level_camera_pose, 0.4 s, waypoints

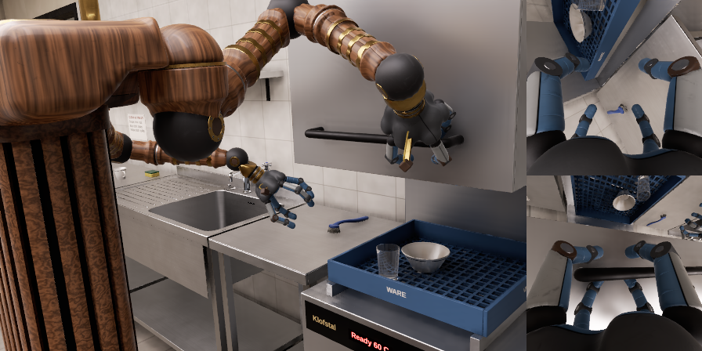R 342 198 1059, 38 57 72, -43 -58 69, 61, tips 0 -40 179, 40 0 178, 0 40 178, -40 0 178. L 94 496 1609, 74 67 -9, -55 52 -66, 119, tips 0 69 179, 70 0 179, 0 -69 179, -69 0 179. Camera 679, -2 22 97, 100 7 0
R586550515538557572457442569061t500500500i500500500m500500500r500500500 L524624652574567491445552434119t500500500i500500500m500500500r500500500

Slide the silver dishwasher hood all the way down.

R586550515538557572457442569036t500516497i483500496m500483496r517500496 L524624652574567491445552435119
